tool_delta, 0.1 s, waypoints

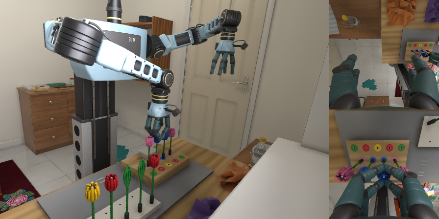R -7 305 717, 0 100 0, -64 0 -77, 0, tips 19 -6 130, 19 6 130, -19 6 130, -19 -5 130. L 265 60 918, 0 100 0, -65 0 -76, 112, tips 19 66 131, 19 -66 131, -19 -66 131, -19 66 131. Base. Camera 465, 2 27 96, 100 -7 0

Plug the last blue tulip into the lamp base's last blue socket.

R500500501500500502510t500487502i500512501m500512500r500488500 L499501499500500500500 B500500500
